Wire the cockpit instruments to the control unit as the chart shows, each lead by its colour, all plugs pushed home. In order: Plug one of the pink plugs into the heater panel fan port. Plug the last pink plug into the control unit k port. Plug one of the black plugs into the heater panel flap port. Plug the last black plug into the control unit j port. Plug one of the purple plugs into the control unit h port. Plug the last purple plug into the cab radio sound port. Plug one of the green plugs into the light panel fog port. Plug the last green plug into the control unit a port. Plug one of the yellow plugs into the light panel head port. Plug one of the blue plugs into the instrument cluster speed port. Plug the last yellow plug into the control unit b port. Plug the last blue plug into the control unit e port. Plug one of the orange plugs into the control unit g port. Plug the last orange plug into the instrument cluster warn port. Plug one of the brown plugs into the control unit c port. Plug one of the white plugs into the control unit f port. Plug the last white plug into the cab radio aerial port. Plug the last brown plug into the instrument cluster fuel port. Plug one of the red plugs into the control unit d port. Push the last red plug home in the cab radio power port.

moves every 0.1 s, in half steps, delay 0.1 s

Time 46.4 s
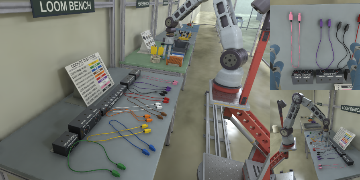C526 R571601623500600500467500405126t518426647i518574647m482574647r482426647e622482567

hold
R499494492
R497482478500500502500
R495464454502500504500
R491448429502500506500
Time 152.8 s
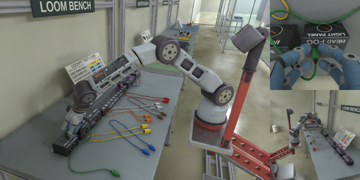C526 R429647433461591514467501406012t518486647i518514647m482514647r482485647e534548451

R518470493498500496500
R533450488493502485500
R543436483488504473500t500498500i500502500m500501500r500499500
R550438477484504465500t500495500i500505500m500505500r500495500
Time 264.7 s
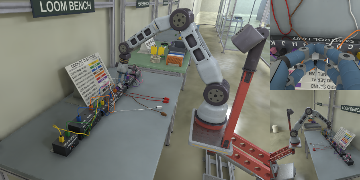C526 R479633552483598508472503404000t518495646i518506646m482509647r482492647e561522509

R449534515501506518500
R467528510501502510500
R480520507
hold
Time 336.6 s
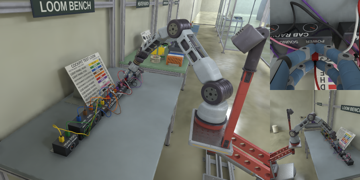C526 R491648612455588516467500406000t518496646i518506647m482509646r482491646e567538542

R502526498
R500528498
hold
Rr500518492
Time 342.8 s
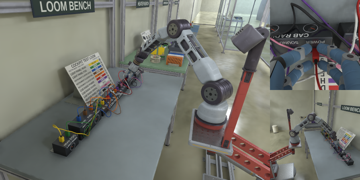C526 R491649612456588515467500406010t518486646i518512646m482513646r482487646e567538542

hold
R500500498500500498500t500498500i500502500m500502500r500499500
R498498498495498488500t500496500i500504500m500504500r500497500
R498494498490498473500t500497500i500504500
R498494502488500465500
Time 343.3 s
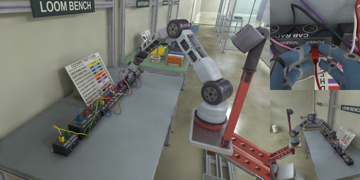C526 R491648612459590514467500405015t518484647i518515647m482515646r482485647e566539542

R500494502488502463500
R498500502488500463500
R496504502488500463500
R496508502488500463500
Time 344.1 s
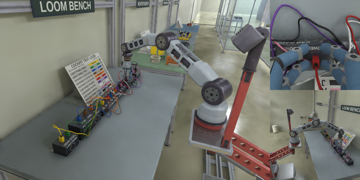C526 R492650612505600498467500406019t518483647i518518647m482518647r482483647e551559547

R500506500
hold
Rt500502500i500498500m500498500r500502500
Rt500505500i500495500m500495500r500505500
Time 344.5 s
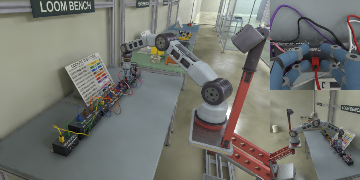C526 R492650612505600499467500406019t518483647i518518647m482518647r482483647e551559547

Rt500505500i500495500r500505500
Rt500505500i500495500m500495500r500506500
Rt500505500i500494500m500500499r500506500
Rt500505500i500495500r500501500
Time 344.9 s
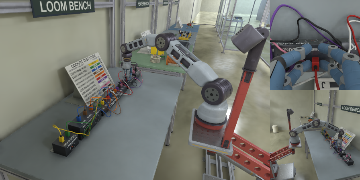C526 R492650612505600499467500406009t518488647i518513647m482514647r482487647e551559547

Rt500505500i500494500r500500499
Rt500505500i500494500
Rt500505500i500494500m500501500
Rt500506499i500493499
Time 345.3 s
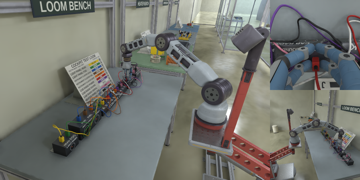C526 R492650612505600499467500406000t518494647i518507647m482515646r482487647e551559547

Rt500504498i500493497m500497499r500505498
Rt500512494i500482490m500485494r500517493
Rt500520489i500470482m500473488r500528486
Rt500526484i500463474m500466481r500535479
Ri500464475
R500496500
hold
R500494500
R498490500
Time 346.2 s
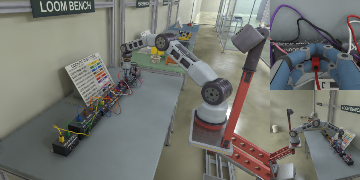C526 R492650612505600499467500406000t518496647i518506647m482513646r482489646e551559547

R498488500
hold
R500492500
R500494500
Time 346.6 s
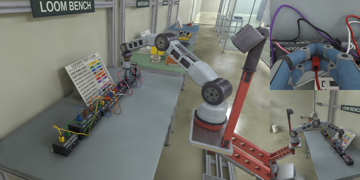C526 R492649612505600499467500406000t518496647i518506647m482513646r482489646e551559547

hold
hold
hold
hold
R500498500
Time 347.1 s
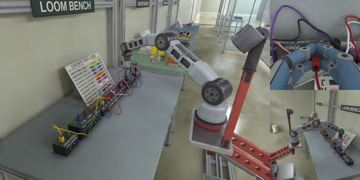C526 R491648612505600499467500406000t518496647i518506647m482513646r482490646e551559547

R498496500
R496496502
R492500503
R486500505
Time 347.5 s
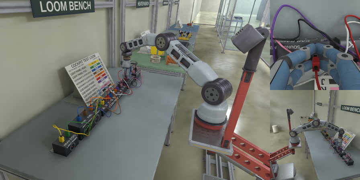C526 R491648612505600499467500406000t518496647i518506647m482513646r482490646e551559547

R482500505
R482500505
R486502505
R490502505
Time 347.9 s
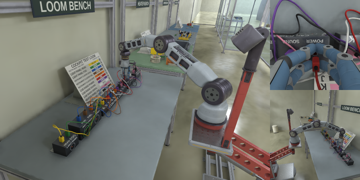C526 R487648613505600499467500405000t518496647i518506647m482513646r482490646e549563548

R494500504
hold
R502500500
R510500497
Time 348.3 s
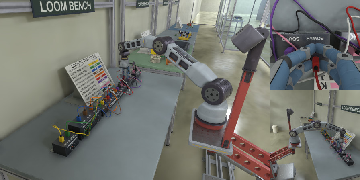C526 R487648614505600499467500406000t518496647i518506647m482513646r482490646e548565548

R518500493
R521500491
R520498493
R514500495
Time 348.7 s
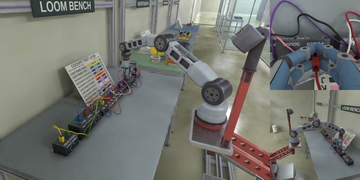C526 R490648612505600499467500406000t518496647i518506647m482513646r482490646e550561548

R508498499
hold
hold
hold
R500504498
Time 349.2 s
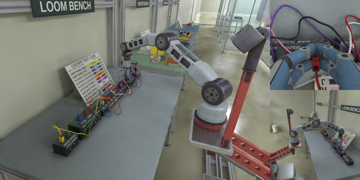C526 R491648612505600499467500406000t518496647i518506647m482513646r482490646e551558547

R500508498
R500510500
R500508500
R500510500
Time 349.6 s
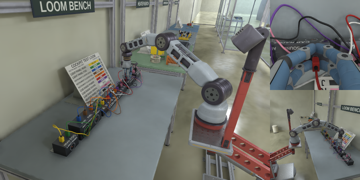C526 R492649612505600499467500406000t518496647i518506647m482513646r482490646e551559547

R498510500
R498512500
hold
hold
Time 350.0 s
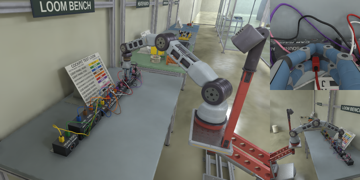C526 R491650612505600499467500406000t518496647i518506647m482513645r482490646e551559547

hold
Rt500523485i500465476m500469482r500532480
R500504500t500512492i500478486m500478490r500521489
Rt500495498i500499496m500495498r500503498
Rt500486500i500512499m500505501r500493501
R500502498i500513501m500506501r500492501
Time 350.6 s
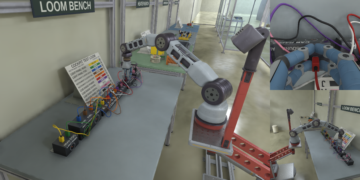C526 R491650612505600499467500406000t518492645i518506645m482514646r482488646e551559547

Rm500506502r500492501
R502500498m500505501r500496500
R504502498r500499500
R508504497i500501500r500501500
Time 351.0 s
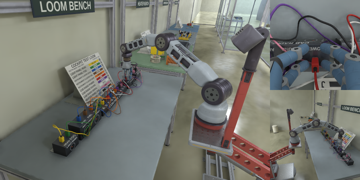C526 R492650612505600499467500406019t518482646i518518647m482519647r482480647e551559547

R512506497
R510512497m500499500
R506514498
R500512500
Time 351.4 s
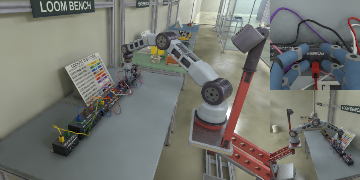C526 R494652611505600499467500406020t518482646i518518647m482520647r482481647e552557547

R496508502m500499500
R490504503
R486504503
R482504505
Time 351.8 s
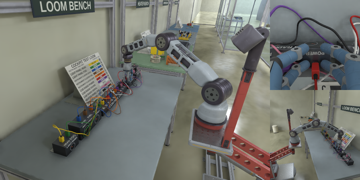C526 R492653612505600499467500406020t518482646i518518647m482518647r482482647e551559547

R482504505
R482504507
R484504505
R490500503
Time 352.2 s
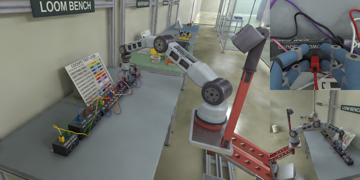C526 R489653613505600499467500406020t518482646i518518647m482518646r482482646e549563548

R496496502m500501500
R502490500502500506500r500499500
R508486499503500514500
R516480495507500522500
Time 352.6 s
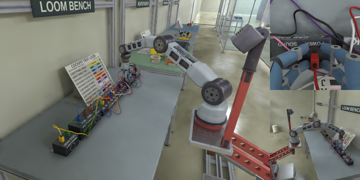C526 R488652613502600499467500406020t518482646i518518647m482518646r482482646e549563548

R518482493510500531500
R517482493512500535500
R512486497512500533500
R506492498510500529500
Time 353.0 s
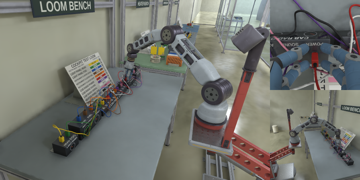C526 R491648612481598506467500405020t518482646i518518647m482519646r482481646e558547544

R504496498509500523500
R502500500505500512500
hold
R500500500
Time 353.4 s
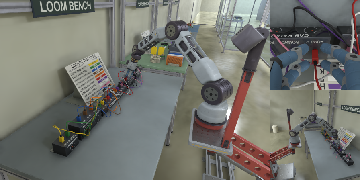C526 R491647612468594512467501405020t518482646i518518647m482519646r482481647e564540542

hold
Rt500501500i500498500m500499500r500502500
Rt500504500i500494500m500495500r500505500
hold
Rt500504500i500494500m500495500r500505500
R500502500t500504500i500494499m500495500r500505500
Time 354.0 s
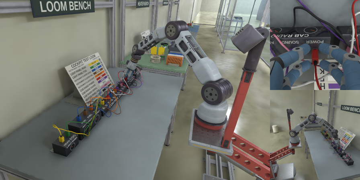C526 R491647612468594511467500405013t518485646i518514647m482515647r482485647e564540542

Rt500504500i500494499m500495500r500505500
Rt500504500i500495500m500495500r500505500
Rt500504500i500495500m500495500r500505500
Rt500504500i500496500m500500499r500500499
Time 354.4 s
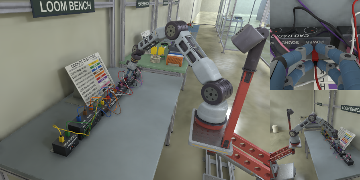C526 R491647612468594511467500405002t518490646i518508646m482511647r482489647e564540542

R500502500t500504500i500495500m500500499r500500499
R500504500t500505500i500494500
R500504500t500505500
Rt500507499
